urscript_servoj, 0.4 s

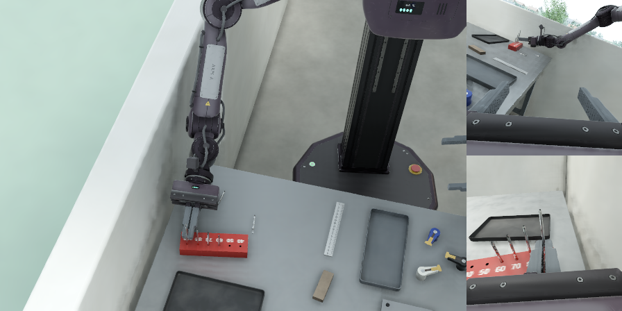R joints 67 67 -120 68 34 -10 -78, 641 -541 53, 96 -10 -27, -11 -99 0, 3. L joints 48 63 -83 99 -11 48 -119, 438 79 111, 3 -99 -11, -97 -6 25, 110. Torso joints 732. Camera 1531 -391 1437, -63 -3 -77, -6 100 1
servoj([1.1636, 1.1740, -2.0956, 1.1830, 0.5911, -0.1802, -1.3581]) # right
rq_move(249) # right
servoj([0.8365, 1.0981, -1.4441, 1.7363, -0.1866, 0.8349, -2.0845]) # left
rq_move(0) # left
set_torso([0.732])

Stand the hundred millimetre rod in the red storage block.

servoj([1.1620, 1.1739, -2.0956, 1.1839, 0.5910, -0.1813, -1.3586]) # right
rq_move(214) # right
